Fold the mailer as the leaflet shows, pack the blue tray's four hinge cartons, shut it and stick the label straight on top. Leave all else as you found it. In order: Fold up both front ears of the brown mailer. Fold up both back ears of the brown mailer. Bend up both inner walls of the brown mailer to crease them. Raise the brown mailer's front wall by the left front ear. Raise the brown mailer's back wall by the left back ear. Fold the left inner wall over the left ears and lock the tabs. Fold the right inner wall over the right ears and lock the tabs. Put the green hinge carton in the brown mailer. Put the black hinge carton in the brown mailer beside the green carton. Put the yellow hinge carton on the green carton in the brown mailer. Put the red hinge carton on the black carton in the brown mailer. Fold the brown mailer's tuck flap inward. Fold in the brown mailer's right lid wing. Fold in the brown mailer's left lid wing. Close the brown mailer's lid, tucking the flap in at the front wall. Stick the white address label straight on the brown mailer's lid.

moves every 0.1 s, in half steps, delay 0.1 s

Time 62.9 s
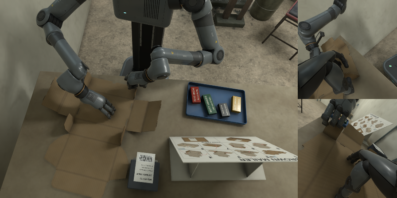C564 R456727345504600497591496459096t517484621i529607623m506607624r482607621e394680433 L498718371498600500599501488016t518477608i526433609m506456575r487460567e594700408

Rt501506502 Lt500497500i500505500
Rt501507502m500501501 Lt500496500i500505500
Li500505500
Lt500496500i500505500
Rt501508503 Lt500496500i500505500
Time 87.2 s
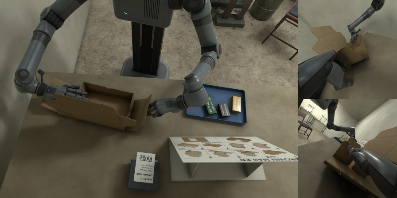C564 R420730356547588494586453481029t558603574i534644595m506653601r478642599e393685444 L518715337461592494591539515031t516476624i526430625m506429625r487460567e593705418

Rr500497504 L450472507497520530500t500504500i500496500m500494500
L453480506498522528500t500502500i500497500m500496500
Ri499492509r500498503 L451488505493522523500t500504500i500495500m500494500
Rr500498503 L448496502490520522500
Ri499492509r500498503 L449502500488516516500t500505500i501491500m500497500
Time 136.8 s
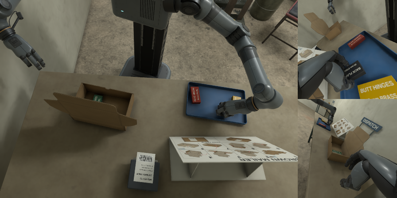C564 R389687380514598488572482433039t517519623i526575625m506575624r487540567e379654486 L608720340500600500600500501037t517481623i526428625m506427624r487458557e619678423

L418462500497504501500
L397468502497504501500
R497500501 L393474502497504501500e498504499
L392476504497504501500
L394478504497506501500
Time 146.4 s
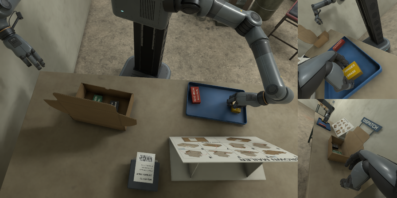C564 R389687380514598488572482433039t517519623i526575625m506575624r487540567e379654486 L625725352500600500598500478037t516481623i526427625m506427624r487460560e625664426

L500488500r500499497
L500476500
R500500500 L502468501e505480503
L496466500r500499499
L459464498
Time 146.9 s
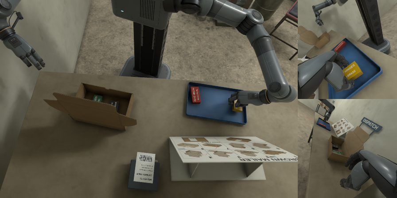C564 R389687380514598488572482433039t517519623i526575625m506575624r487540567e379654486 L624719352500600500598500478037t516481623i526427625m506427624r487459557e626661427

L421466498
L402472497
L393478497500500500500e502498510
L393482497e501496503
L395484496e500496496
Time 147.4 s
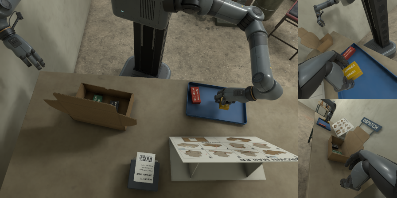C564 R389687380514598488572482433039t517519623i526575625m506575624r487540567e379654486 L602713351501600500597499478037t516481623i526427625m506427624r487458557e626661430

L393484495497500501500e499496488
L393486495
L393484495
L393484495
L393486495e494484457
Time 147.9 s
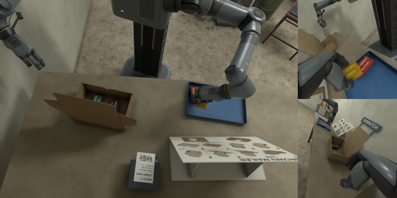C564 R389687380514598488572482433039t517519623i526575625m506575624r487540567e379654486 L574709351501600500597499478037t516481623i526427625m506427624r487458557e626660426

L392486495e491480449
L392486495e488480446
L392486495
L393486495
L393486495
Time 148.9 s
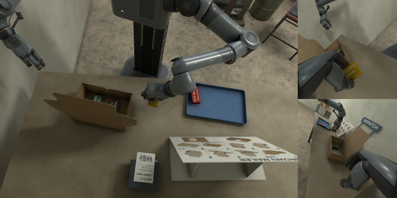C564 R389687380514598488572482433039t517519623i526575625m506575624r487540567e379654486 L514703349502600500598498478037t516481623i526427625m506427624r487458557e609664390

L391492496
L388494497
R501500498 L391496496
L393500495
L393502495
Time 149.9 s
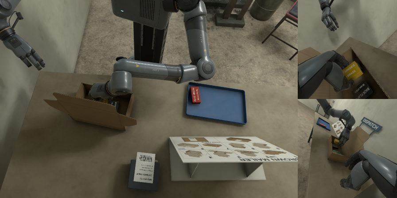C564 R389687380514598488572482433039t517519623i526575625m506575624r487540567e379654486 L457706348500600501598500479037t516481623i526427625m506427624r487458557e563676368

L441556498
L470554499
R502498501 L492546498
L501536498
L501524498
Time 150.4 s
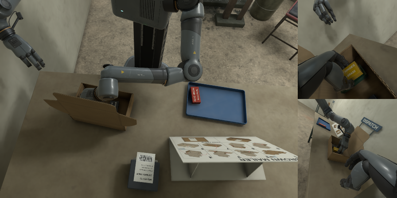C564 R389687380514598488572482433039t517519623i526575625m506575624r487540567e379654486 L449718348500600500598500479037t516481623i526427625m506427624r487458557e556680369

L500512500
hold
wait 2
Lt501492499i500504499m500504499
L500494500t500501500i500501500m500501500
R499500502 L500470500i500499500m500499500
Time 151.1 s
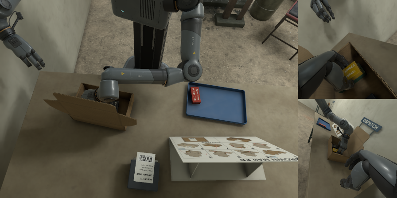C564 R389687380514598488572482433039t517519623i526575625m506575624r487540567e379654486 L449720348500600500598500479037t516481623i526427625m506427624r487458557e556680370

L504446500
L533436505500510500500t500499500i500499500m500499500
L565438509499522502500t500501500i500498500m500498500
R503498499 L590454512501530503500t500507500i501492500m500492500r500501502
L602472514502534501500t500512500i501487500m500487500r500501505
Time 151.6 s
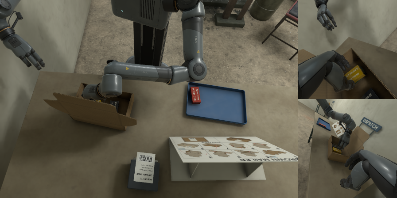C564 R389687380514598488572482433039t517519623i526575625m506575624r487540567e379654486 L458706349499600499595501469041t516483623i526425625m506425624r487458557e565676368

L606486515501536498500t500516500i502483500m500483500r500502506
L606492515501536498500t501518500i502483500m500482500r500501506
L606494515501536498500t501518499i501486500m500482500r500500505e571480519
L608498516501536498500t501513499i501488499m500487500
L607500518499536497500t500507499r500500502
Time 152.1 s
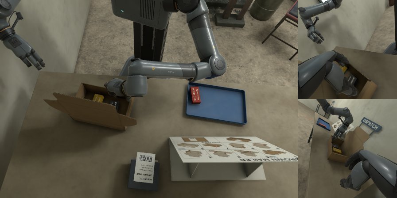C564 R389687380514598488572482433039t517519623i526575625m506575624r487540567e379654486 L486703353498600499580501441091t517507623i528401625m506399625r487460565e585672373

L608504516499536497500
L608504516500534496500i500499500
L608506516500534496500
L608508516499534497500
L608508514501534498500
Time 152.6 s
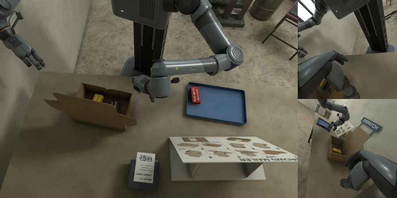C564 R389687380514598488572482433039t517519623i526575625m506575624r487540567e379654486 L511703357500600497560498420096t517511622i529395624m506395625r487460566e598667381

L608508514501534498500
L608508516501534498500
L608510516501534498500
L607510513501534498500
L609510513502534496500e538440545
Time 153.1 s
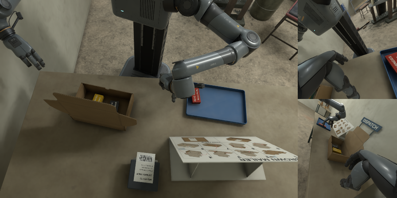C564 R389687380514598488572482433039t517519623i526575625m506575624r487540567e379654486 L542706361499600497530497405096t517511622i529395624m506395625r487460566e615655395

L609510513504534497500e531432542
L608514512505532498500
L597518511505530498500
L563514508504520497500
hold
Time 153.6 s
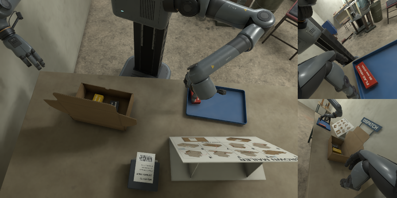C564 R389687380514598488572482433039t517519623i526575625m506575624r487540567e379654486 L569709364499600500502500400096t517511622i529395624m506395625r487460566e620640404

L503500499
hold
R499500502 L504506500
R502500501 L524528501
L542550500500502500500
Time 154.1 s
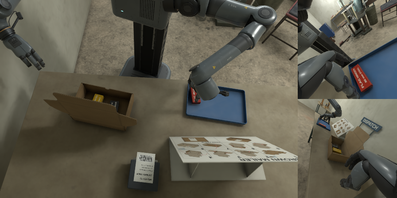C564 R389687380514598488572482433039t517519623i526575625m506575624r487540567e379654486 L571710364500600500500500400096t517511622i529395624m506395625r487460566e620640405

L531556499
L511552501
L500542500
L500532500
L500516500
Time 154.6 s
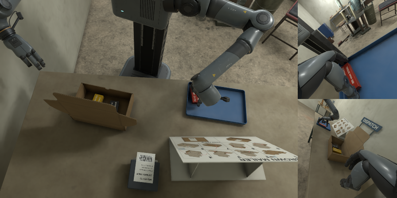C564 R389687380514598488572482433039t517519623i526575625m506575624r487540567e379654486 L576724364500600500499500400096t517511622i529395624m506395625r487460566e621648405

hold
L500500500
Lt500498501m500502500
Lt500496501m500505500
Lt500495501
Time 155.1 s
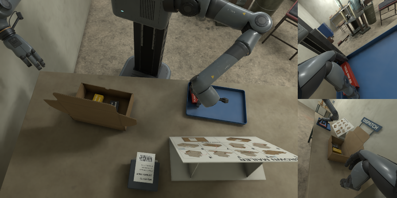C564 R389687380514598488572482433039t517519623i526575625m506575624r487540567e379654486 L576725364500600500499500400096t517510623i529395624m506397625r487460566e621648405

Lm500505500
Lt500499500m500505500
Lm500501500
Lt500494502i500503501m500502500
Lt500487503i500506502m500505500r500500497
Lt500483504i499508503m500508501
Lr500500497
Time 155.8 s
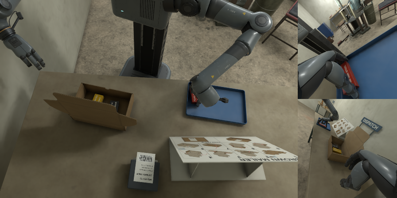C564 R389687380514598488572482433039t517519623i526575625m506575624r487540567e379654486 L576725364500600500499500400092t516507623i529396624m506401625r487460565e621648405

Lt501485503i500508502m500509500r500500497
Lr500500497
Lm500509500r500500497
L500498500r500500497
L500488500
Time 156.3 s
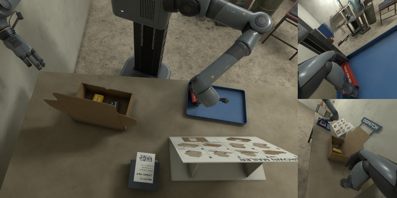C564 R389687380514598488572482433039t517519623i526575625m506575624r487540567e379654486 L576725364500600500499500400088t517504624i529399625m506402625r487460561e621648405

L500476500r500499497
L500468500
L496464498500496500500
L477462491500482500500r500499499
L458460482500468500500
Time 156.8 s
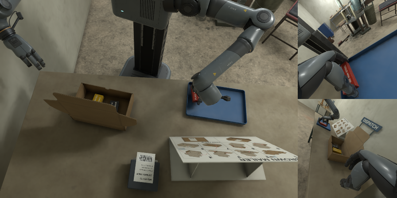C564 R389687380514598488572482433039t517519623i526575625m506575624r487540567e379654486 L576719364500600500501500400087t517504624i529399625m506402625r487459557e621643405

L447468477502460501500
R497500501 L443474475503458499500
L442480479500458500500
L443482479500458500500
R502500501 L446482483500458500500
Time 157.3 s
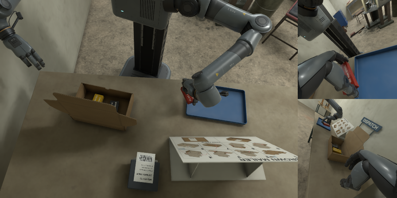C564 R389687380514598488572482433039t517519623i526575625m506575624r487540567e379654486 L561711358501600501538500408087t517504624i529399625m506402625r487458557e619649401

L444482482500458500500
L444482482499458502500
L444482482499458502500e494500490
L446482483500458500500e495494491
L445482485498458499500e496500494
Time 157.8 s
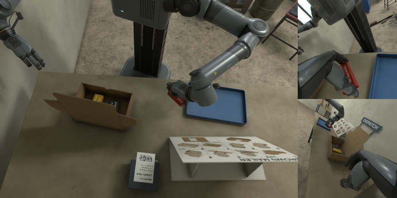C564 R389687380514598488572482433039t517519623i526575625m506575624r487540567e379654486 L547707354500600501568501427087t517504624i529399625m506402625r487458557e618651399

L445482485498458499500e496500494
L445482485499458502500
L445484485499458502500
L445484489497458501500
L445484489497458501500
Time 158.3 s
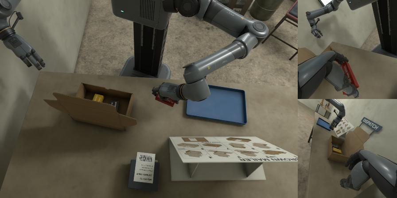C564 R389687380514598488572482433039t517519623i526575625m506575624r487540567e379654486 L531702349501600502593500462087t517504624i529399625m506402625r487458557e616651396

L445484489500458500500
L445486489500458500500
L445486489497458501500
L449488491497460501500
L450488494500462500500
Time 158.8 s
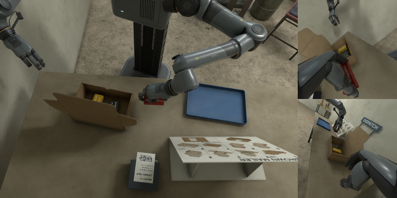C564 R389687380514598488572482433039t517519623i526575625m506575624r487540567e379654486 L518699346501600502600499497087t517504624i529399625m506402625r487458557e614651393

L450488494500462500500
L450490494497462501500
L452492495497462501500
L453492497498462499500
L453492497500462500500t500489502i500505502m500509501r500499500
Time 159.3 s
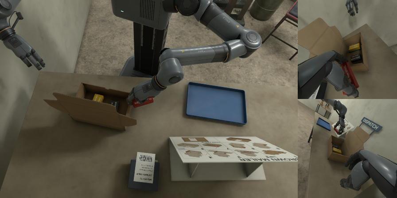C564 R389687380514598488572482433039t517519623i526575625m506575624r487540567e379654486 L503696344500600501593499536087t517504624i529399625m506402625r487458557e607658386

L453494497500462500500
L453496497500462500500
L453498497498462499500
L454500498497462501500i501504501m499507499
L453502500499462502500
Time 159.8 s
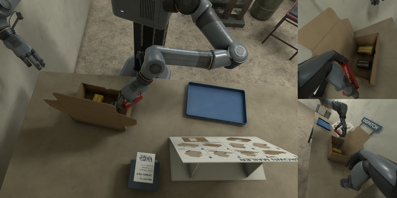C564 R389687380514598488572482433039t517519623i526575625m506575624r487540567e379654486 L492696343501600501577499564089t516506624i529399625m506403626r486457557e597665379

L453506500500462500500
L455508501498462499500
L454514503498462499500
L454518503498462499500
L456528503498462499500e432520485
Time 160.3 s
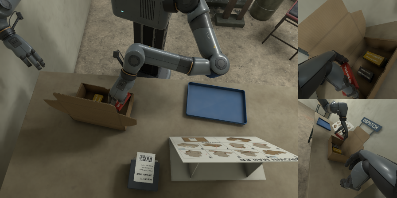C564 R389687380514598488572482433039t517519623i526575625m506575624r487540567e379654486 L479698343500600501549499587089t516506624i529399625m506403625r486457557e580673371

L458540504500464500500e435520491
L467560504500470500500
L476572504498478499500
L489566504
L497548501499498502500
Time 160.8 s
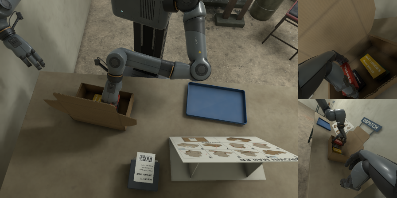C564 R389687380514598488572482433039t517519623i526575625m506575624r487540567e379654486 L469713344501600500520500598089t516506624i529399625m506403625r486457557e564681371

L502532501
L502522501
L500510500
hold
Lt502486503i501504501m499506501
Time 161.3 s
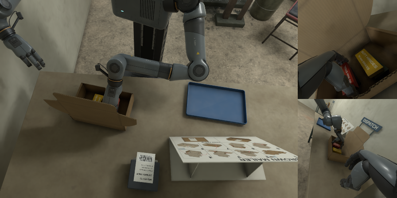C564 R389687380514598488572482433039t517519623i526575625m506575624r487540567e379654486 L469720344500600500520500598089t516506624i529399625m506403625r486457557e565683372

hold
R500498496501502498500t500497500i500503500m500503500 L500504500t501489502i501503501m499505500
R501496470505506489500t500494500i501506500m500506500 L500502500t500496501i500501500m500502499
R504494440510512480500t500494500m500506500 L500496500t499500500i500499500m500500499
R510494414510514478500 L499474497t499502500i500499500m500499500e498486490
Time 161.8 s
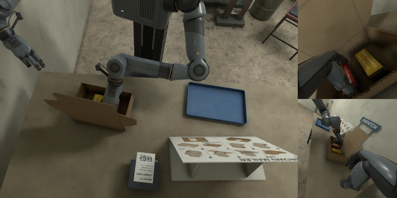C564 R390686376519598490568480430046t517516623i526578625m506579624r487540567e378657479 L469720344500600499520501598090t517507624i529398625m506402625r486457557e565683372

R516494401508512479500 L501444498t500497501m500501500r500503510e498478486
R521492401506512478500 L505416498497504507500t501490502i500502500m500504500r500502508e512476488
R524494403507514477500 L509400500494510517500t501484503i500506502m500507500r500501504e528474491
R526496404507516477500 L511394501491516523500t500500499i500501500m500501500r500500503e542474496
R529498403506518474500 L510394503491518524500t500500498i500505499m500504499e543474498
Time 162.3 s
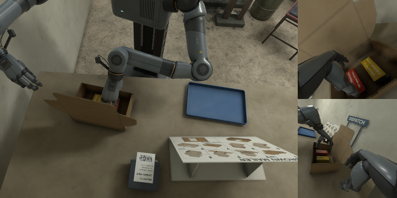C564 R395684350538592494554473420051t517513623i527580625m506581624r487540567e381663453 L470701344491600497525505597077t517497626i528402626m506407625r487459564e570677370

R531498404507518472500 L505392503490516522500t500498498i499508499m500509500
R532498406508518470500 L502392501491514518500t500492499i499509499m500512500
R535498408506516469500 L495392497492510512500t500489500i499510500m500512501
R540500413505516471500 L490394493493506505500t500489500i499511500m500512500
R550504420503514475500 L484398483495500497500t500489500i499512500m500505500e459446469
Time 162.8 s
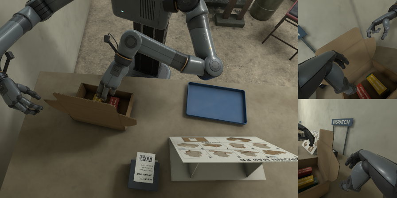C564 R405683325561579493533467412051t517513623i527580625m506581624r487540567e392665431 L470672344475596490535519592059t517491624i527413625m506419625r487460566e572669367

R554506433504512478500 L479400470495494493500t500490500i499511500m500506500e448432466
R536506462502508486500 L473408454493486488500t500497500i500501500m500504499
R511504487 L469422441493480483500t500492498i500503499m500508498r500500498
L466442428493476479500t500499500i500503500m500501500r500500501
L467464424494476480500t500498500m500501500r500500501
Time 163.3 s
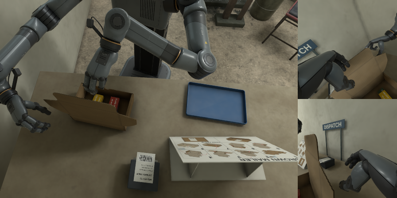C564 R414684313570571491523466409051t517513623i527580625m506581624r487540567e397665424 L464647332486598483527520594036t517479623i526424624m506429624r487460566e554650359

L480484448495484487500t500493499i499506499m500502499r500500498
R503500499 L497498479t500499500i500501500m500499500r500500501
R504498500 Lt500502500r500500501
Lm500497501r500500502
hold
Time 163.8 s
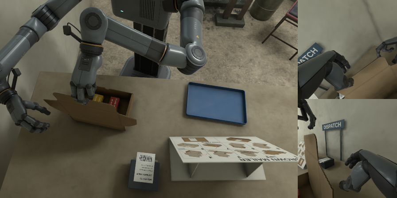C564 R414684313570571490523465409051t517513623i527580625m506581624r487540567e397666424 L461644323496598480520520596034t517478623i526427625m506428624r487460567e548645359

hold
R499498502 L498502499
L498502499
R499498502
hold
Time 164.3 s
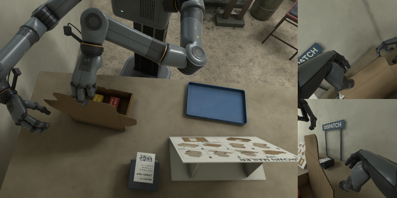C564 R414683313570571490523465409051t517513623i527580625m506581624r487540567e397666424 L460645323496598480520520596036t517480623i526427625m506427624r487460567e548646359

hold
hold
L500526500
L497552501
L498564499
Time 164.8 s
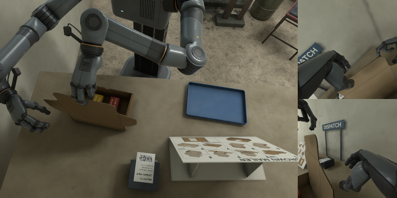C564 R414683314570570490523465409051t517513623i527580625m506581624r487540567e397666424 L460649323496598480520520596036t517480623i526427625m506427624r487460567e549649359

L500558500e514524502
L500536500
hold
hold
Lt500497500i500503500m500502500
